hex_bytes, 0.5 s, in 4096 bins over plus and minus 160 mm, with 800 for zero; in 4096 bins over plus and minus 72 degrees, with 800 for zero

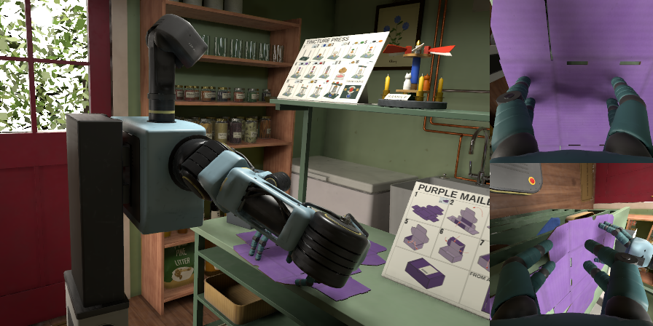R 166 464 990, -37 69 62, -35 -72 60, 45, tips 19 -34 131, 19 27 131, -19 27 131, -19 -34 131. L 110 503 1190, 0 100 1, 86 0 51, 112, tips 19 65 131, 19 -67 131, -19 -66 131, -19 66 131. Base. Camera 518, 1 18 98, 100 -4 0

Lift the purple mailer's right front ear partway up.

7FDB028E882D7FC7FFBEB8018277F980080380280080380280081F7FD8067FE8018008008000007F680A80C800800800800800800800800800800800800
